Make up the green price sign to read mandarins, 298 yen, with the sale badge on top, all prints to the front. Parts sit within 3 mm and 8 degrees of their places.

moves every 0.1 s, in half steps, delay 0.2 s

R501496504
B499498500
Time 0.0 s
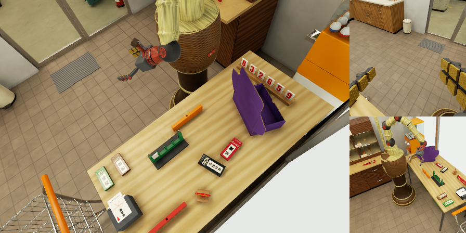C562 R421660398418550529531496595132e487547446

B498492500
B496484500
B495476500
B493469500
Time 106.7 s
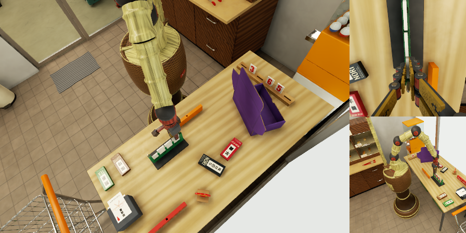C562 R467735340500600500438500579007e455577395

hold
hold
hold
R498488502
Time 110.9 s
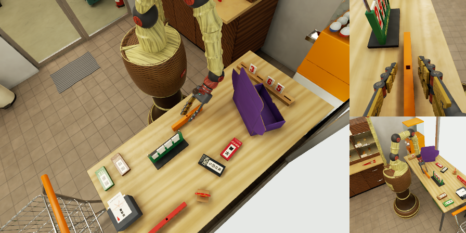C562 R482750377440566454438500579046e503603423

hold
R500496500
hold
R498496500500500498460
R498498500500500498460
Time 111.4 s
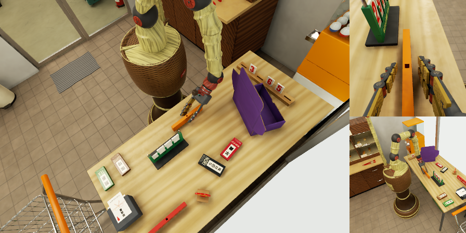C562 R482752377441566454438500579046e503605423

R498498500500500500460
hold
R498496500500500500460
R498496500500500500465
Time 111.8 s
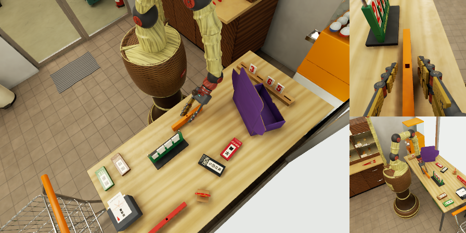C562 R482752377441566453438500579042e503605423

hold
hold
hold
hold
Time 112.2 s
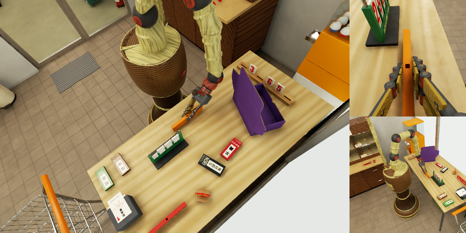C562 R482752377441566454438500579018e503605423

R498484500
R498462500
R497436496
R492418491
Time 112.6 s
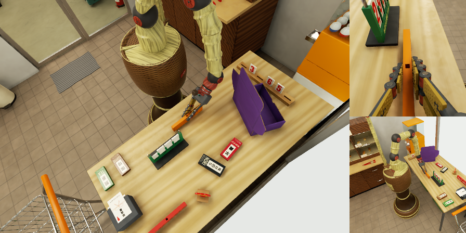C562 R482751377441566454438500579017e503604423

R486410480
R479410468
R472418455
R464428442
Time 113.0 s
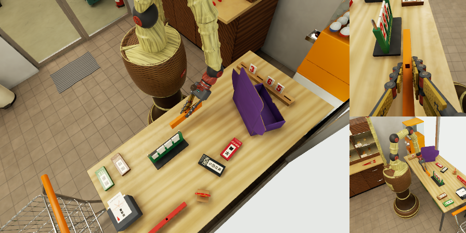C562 R481737375441566453438500578017e496591426

R455442432
R451454420
R446464415
R445470413
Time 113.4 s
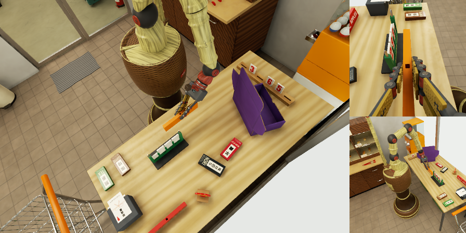C562 R474722364441566454438500579017e485580424

R446474415
R448476417498498500500
R452480424
R456484434
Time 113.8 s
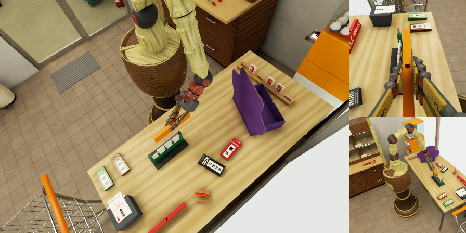C562 R463717346441566454439500579017e476578417

R467492448
R481502467
R491510488
R498508498
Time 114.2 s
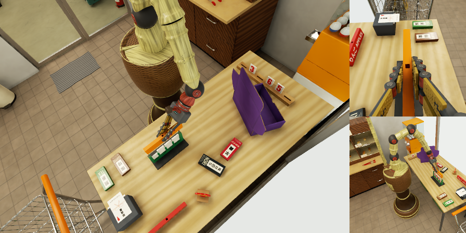C562 R455714331441566454438500579017e470578411

R500504502
hold
hold
hold
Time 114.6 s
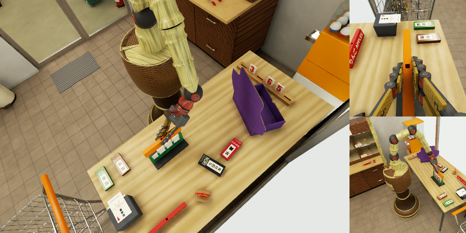C562 R454716329441566453438500578017e470580409

hold
R499496504
R499496506
hold
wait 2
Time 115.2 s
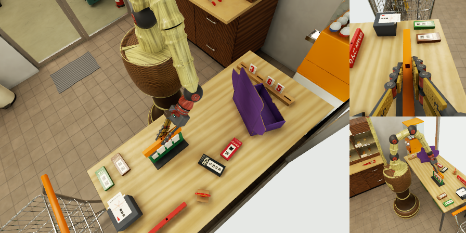C562 R454716330441566453438500578017e470580409

hold
R499496504
R499498504
R499502504500498502500
R498506502
R498508502
R498508502
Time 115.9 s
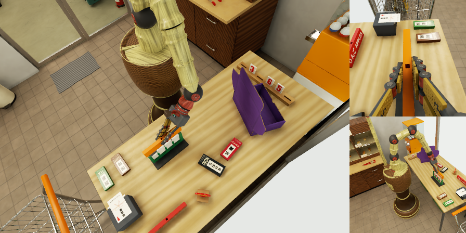C562 R454717330441566453438500578017e470581409

R499508504
R499508504
R499508504
R499508504
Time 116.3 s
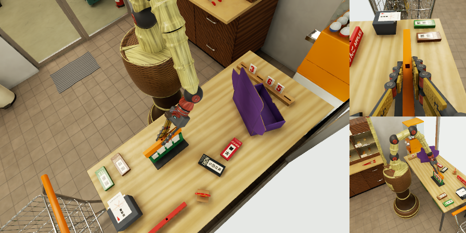C562 R454719330441566453437499578017e471583408

R499508504
R498508502
R498508502
R499508504
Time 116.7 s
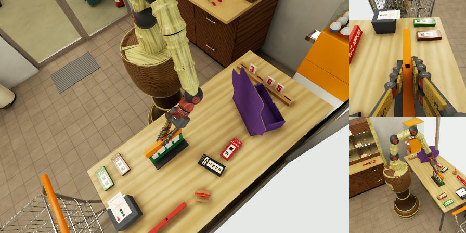C562 R454721330441566453438499578017e471584407

R501506504
R501504504
R498500502
R498502502
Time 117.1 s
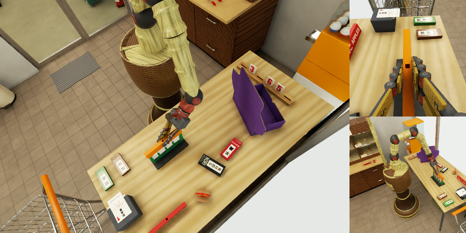C562 R454724330441566453438499578017e472586406

R498504502
R498496502
hold
hold
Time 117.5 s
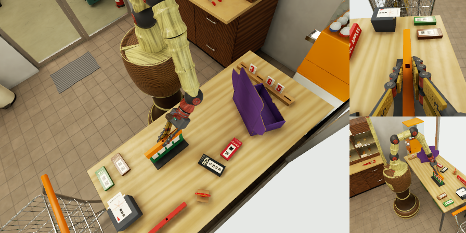C562 R454724330441566453437499578017e472586406

hold
hold
hold
R499498504500500500522
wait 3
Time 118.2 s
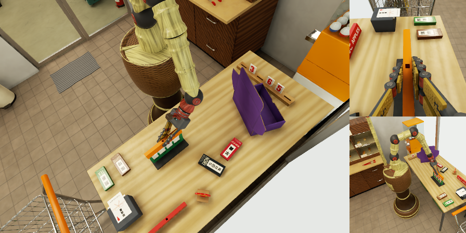C562 R454724330441566453437499578017e472586406

hold
hold
hold
hold
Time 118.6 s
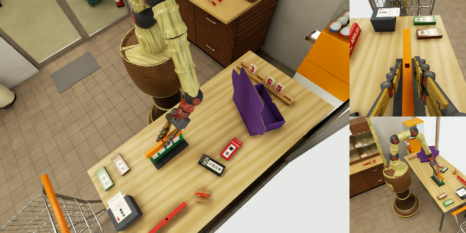C562 R454724330441566453437499578032e472586406

R500494502
R505474503
R511450504498496500500
R517432492498486498500
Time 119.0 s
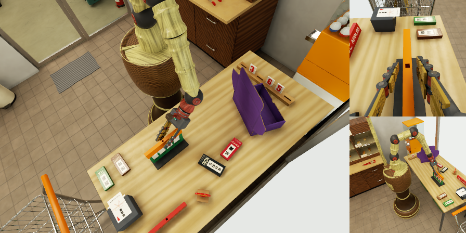C562 R454724330441566453437499578039e472586406

R520434478500476498500
R520446459502468498500
R520464451504462499500
R522476448504460499500
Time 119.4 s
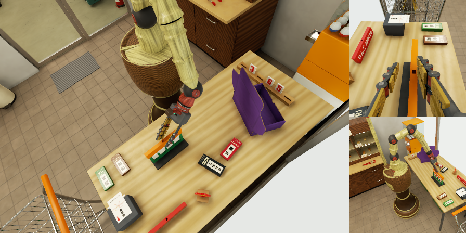C562 R457712327447566446429500570039e469578412

R520482451504460497500
R522484457505462495500
R520486459505462495500
R522486459505460497500
